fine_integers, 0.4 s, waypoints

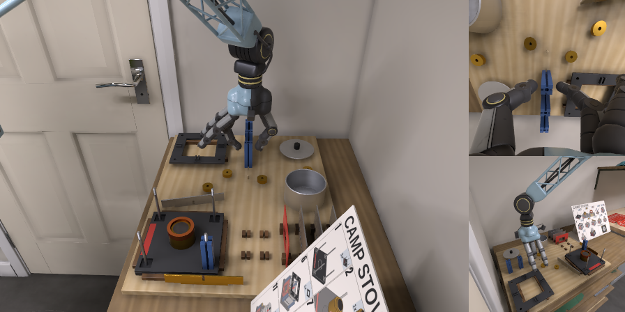R 734 330 93, -2 0 -100, -99 12 2, 35, tips 0 -30 176, 30 124 157, 0 28 178, -30 124 157. Base. Camera 646 -483 634, 5 81 -58, 100 -7 -2
73389,33023,9294,20696,-23432,-259,3550,0,-3049,17574,3034,12430,15691,0,2831,17770,-3034,12437,15695,0,0,0

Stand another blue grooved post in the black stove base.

73394,33025,9307,20696,-23431,-259,1118,0,-1699,17573,3034,12392,15707,0,1542,17772,-3034,12443,15688,-11,0,-1
